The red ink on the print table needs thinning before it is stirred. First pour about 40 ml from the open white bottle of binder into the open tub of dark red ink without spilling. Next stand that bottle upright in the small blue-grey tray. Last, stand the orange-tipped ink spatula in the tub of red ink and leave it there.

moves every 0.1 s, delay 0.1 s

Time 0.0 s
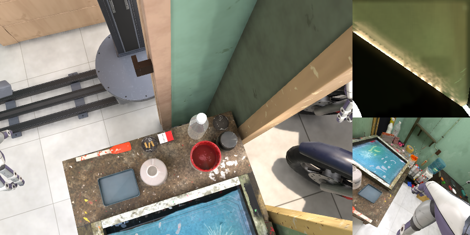C577 R411670266500600500529500404096t515488623i521606624m504606625r487607622l472604602e347597345 L598670303500600500471500596096t515512623i521394624m504394625r487393622l472396602e577679381

hold
R500500501500501498500
R500500502500502496500
R500499503500503493500
R499499504499504490500
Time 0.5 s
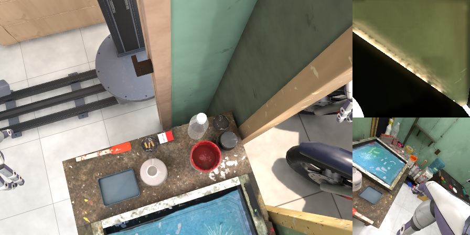C577 R411669266504600500527499404096t515488623i521606624m504606625r487607622l472604602e346598346 L598670303500600500471500596096t515512623i521394624m504394625r487393622l472396602e577679381

R499499504499506487500
R499499505499507484500
R500499506500508483500
R499499507500508482500
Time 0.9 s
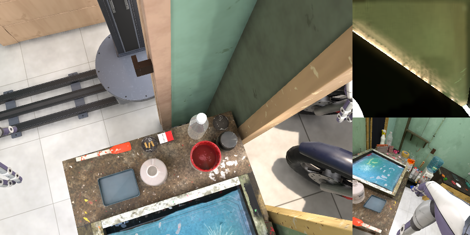C577 R411669269526597497516492402096t515488623i521606624m504606625r487607622l472604602e336606351 L598670303500600500471500596096t515512623i521394624m504394625r487393622l472396602e577679381

R500499507499508482500
R500500507499508483500
R501502507499508483500
R503505507499507482500
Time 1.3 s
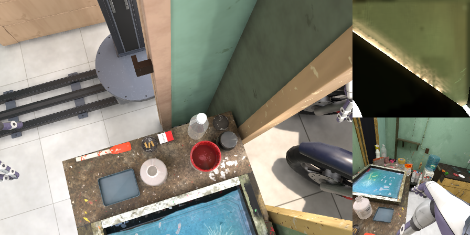C577 R412668271546588492504489401096t515488623i521606624m504606625r487607622l472604602e330615355 L598670303500600500471500596096t515512623i521394624m504394625r487393622l472396602e577679381

R505510506499507482500
R506514505500508483500e487559505
R511521505500508483500e493554502
R517527505499508482500
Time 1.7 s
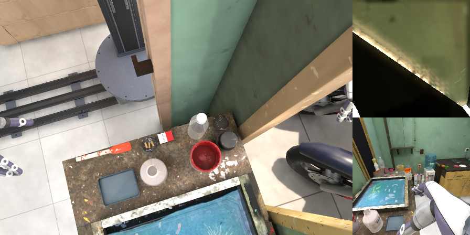C577 R415672273566574485490488401096t515488623i521606624m504606625r487607622l472604602e323637358 L598670303500600500471500596096t515512623i521394624m504394625r487393622l472396602e577679381

R522536506499507483500
R525542505499507484500e510574498
R526547503500507486500
R527549501500506488500
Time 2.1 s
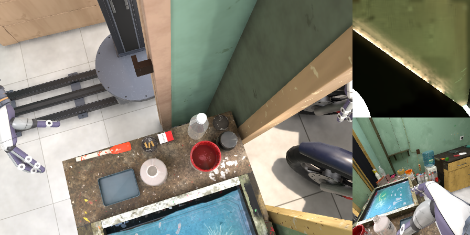C577 R427689275580554476476492403096t515488623i521606624m504606625r487607622l472604602e326670358 L598670303500600500471500596096t515512623i521394624m504394625r487393622l472396602e577679381

R527549500499504490500
R528549500499504492500
R528549501500504493500
R528549500500503493500e542553520
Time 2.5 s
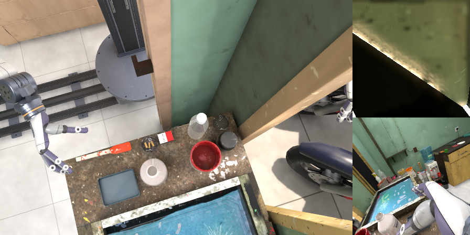C577 R438709275585544471470494405096t515488623i521606624m504606625r487607622l472604602e341701365 L598670303500600500471500596096t515512623i521394624m504394625r487393622l472396602e577679381

R528550500499503493500e543546521
R527549499499503494500e546542523
R528549499500503494500e550539524
R529546497500503494500e552533522
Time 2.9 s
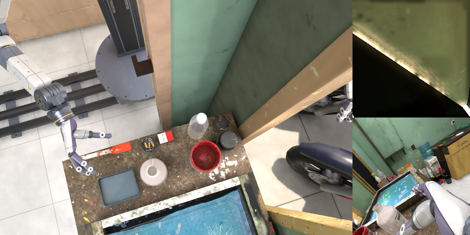C577 R448727274587536467466496406096t515488623i521606624m504606625r487607622l472604602e355715371 L598670303500600500471500596096t515512623i521394624m504394625r487393622l472396602e577679381

R531544496500503494500e554528517
R532539493500503495500e554522512
R531532491500502496500
R529524490500502497500
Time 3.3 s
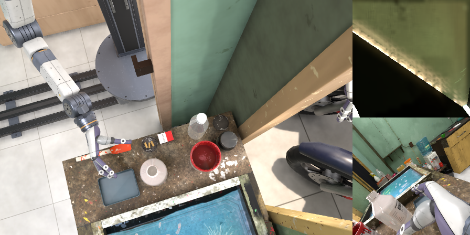C577 R463745271589528464463499407096t515488623i521606624m504606625r487607622l472604602e382728378 L598670303500600500471500596096t515512623i521394624m504394625r487393622l472396602e577679381

R523517491500502498500
R518513492500501498500
R510508495
hold
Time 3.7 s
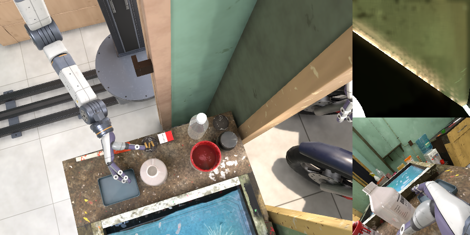C577 R470751268589526463462500408096t515488623i521606624m504606625r487607622l472604602e392730378 L599670303500600500471500596096t515512623i521394624m504394625r487393622l472396602e577679381

R501501500
R500500500
hold
R505501497
R514504493
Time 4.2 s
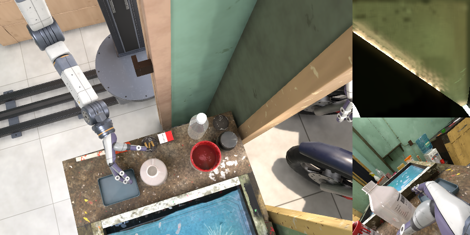C577 R471751268589526463461500408096t515488623i521606624m504606625r487607622l472604602e395730377 L598670303500600500471500596096t515512623i521394624m504394625r487393622l472396602e577679381

R522505490500501500500
R526505488
R525504489
R522502491
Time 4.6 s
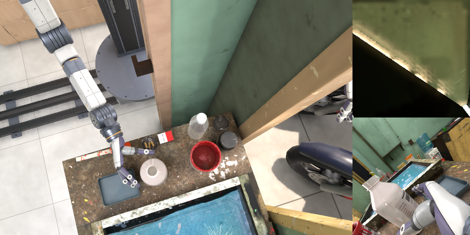C577 R480753264589526462461500408096t515488623i521606624m504606625r487607622l472604602e407730373 L598670303500600500471500596096t515512623i521394624m504394625r487393622l472396602e577679381

R518500493
R513500495
R508499496
hold
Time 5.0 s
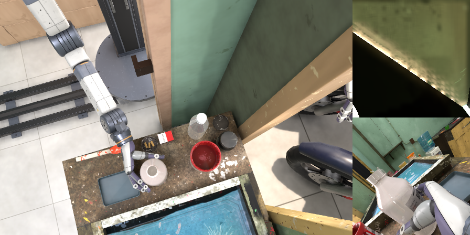C577 R486753261589526462461500408096t515488623i521606624m504606625r487607622l472604602e412729371 L598670303500600500471500596096t515512623i521394624m504394625r487393622l472396602e577679381

hold
hold
Rt500505501i500495501m500495500r500495500l500497502
hold
Ri500493501m500495500r500495500l500497502
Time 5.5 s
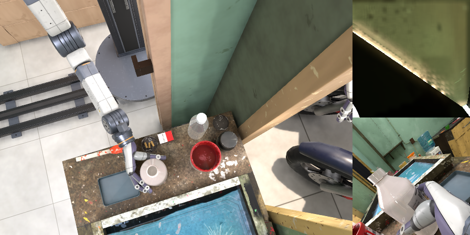C577 R487753261589526462461500408096t515491624i521602625m504604625r488604622l472603603e413729371 L598670303500600500471500596096t515512623i521394624m504394625r487393622l472396602e577679381

Rt500506500i500494500m500495500r500495500l500496502
Rt500506500i500495500m500495500r500495500
Rt500506500i500496500m500495500r500495500l500497501
Rt500501500i500495500m500495500r500495500
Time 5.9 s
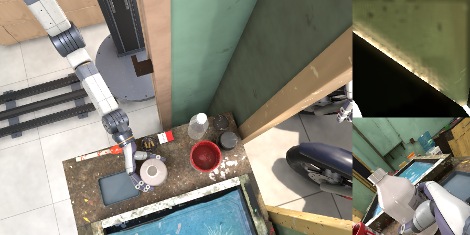C577 R487753261589526462461500408084t515497624i521595625m504597625r488597622l472598605e413729371 L598670303500600500471500596096t515512623i521394624m504394625r487393622l472396602e577679381

Rm500495500r500495500
Ri500501500m500495500r500495500l501491504
Rm500495500r500501500l501485504
Rm500499500r500501500l501487503
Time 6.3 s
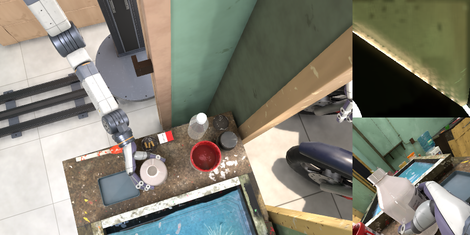C577 R487753260589526462461500408081t515497624i521592625m504593625r488593622l472596606e413729371 L598670303500600500471500596096t515512623i521394624m504394625r487393622l472396602e577679381

Rt500512501i500494500m500499500r500499500l500499500
Rt500522502i500489501m500497500
Rt501529501i500486501m500494500r500497500l500502500
Rt501525500i500488500r500496500l500498501
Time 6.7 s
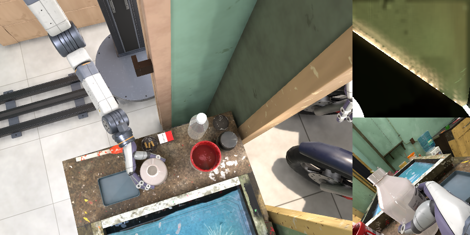C577 R487753261589526462461500408076t515500624i521591626m504592625r488594621l472590609e413729371 L598670303500600500471500596096t515512623i521394624m504394625r487393622l472396602e577679381

Ri499487500m500491499l500496501
Rr500495500l500495501
Rt500523500
Rt499523500l501498501
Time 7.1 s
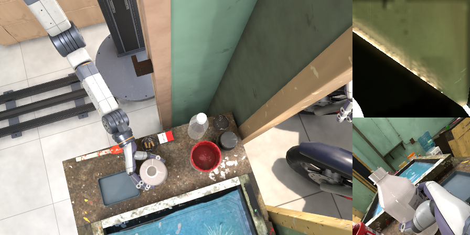C577 R487753261589526462461500408074t517501624i521590625m504591625r487593621l472588609e413729371 L598670303500600500471500596096t515512623i521394624m504394625r487393622l472396602e577679381

R500501500
hold
hold
hold
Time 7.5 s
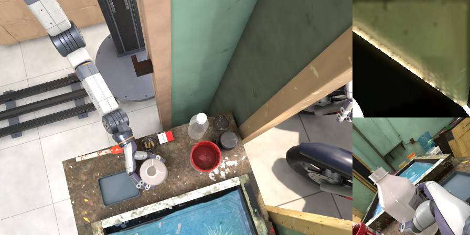C577 R487753261589526462461500408074t517501624i521590625m504591625r487592621l472588609e413729371 L598670303500600500471500596096t515512623i521394624m504394625r487393622l472396602e577679381

Rt497523500m500493500r501495501l500499500
hold
hold
R499499499i500488500r500497500l501497501
R499493499
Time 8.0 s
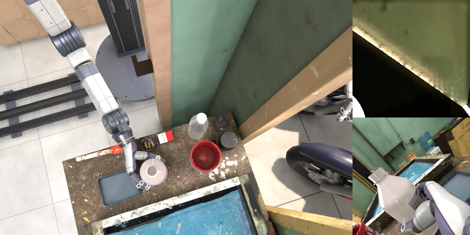C577 R487753261589526462461500408075t516501624i521590625m504591625r488593622l472589609e413729371 L598670303500600500471500596096t515512623i521394624m504394625r487393622l472396602e577679381

R498484499e486501495
R498472498l501498500e480500492
R498463498498499501500e480499489
R501460497495498505500t502523500e484497487
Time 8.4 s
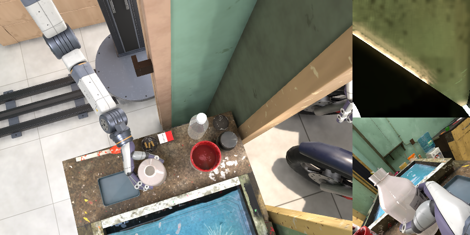C577 R486744260589527462461499408074t513501624i520590625m504591625r487593622l472589609e407729369 L598670303500600500471500596096t515512623i521394624m504394625r487393622l472396602e577679381

R504463496492497510500l500496501e488496484
R508473494489497513500e494496484
R510484494488497514500
R511489495487496515500
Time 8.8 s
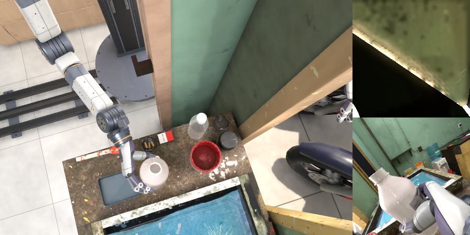C577 R489733258585536461466481408074t514501624i520590625m503591625r487593622l472588609e404727363 L598670303500600500471500596096t515512623i521394624m504394625r487393622l472396602e577680381

R511491495488496515500
R511492495488497515500
R511493495488497514500
R511495496487496514500
